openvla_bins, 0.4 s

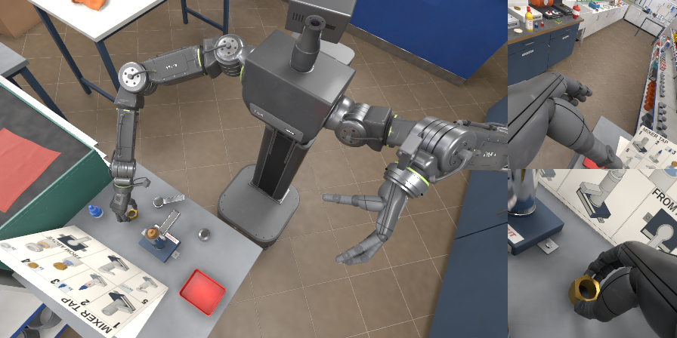R -457 167 1023, 3 52 86, -39 79 -47, 29, tips 12 18 105, 20 59 105, 5 59 105, -9 35 47, -18 35 43. L 132 95 445, -90 24 37, -15 -95 26, 81, tips 13 10 103, 18 -89 104, 3 -89 105, -11 -90 102, -24 -88 86. Base. Camera 1049, 11 -47 -88

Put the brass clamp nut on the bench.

128 128 128 128 128 128 89 127 110 132 129 137 130 128 137 131 128 127 128 128 128 128 128 128 128 128 128 128 255 128 128 128 128 128 128 128 128 128 128 128 128 128 128 128 128 128 128
